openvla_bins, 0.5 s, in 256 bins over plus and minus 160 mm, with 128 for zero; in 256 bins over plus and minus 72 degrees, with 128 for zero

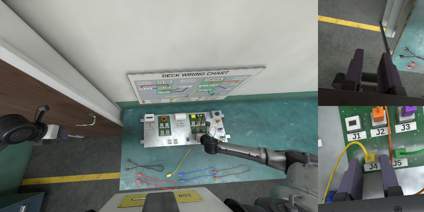R 289 191 776, -4 -19 98, 100 -6 3, 28. L -458 134 500, 0 36 93, 100 -6 2, 24. Base. Head -4 69. Camera 852, 0 -36 -93

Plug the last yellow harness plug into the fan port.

114 140 61 108 133 142 75 128 128 128 128 128 128 65 128 128 128 128 128
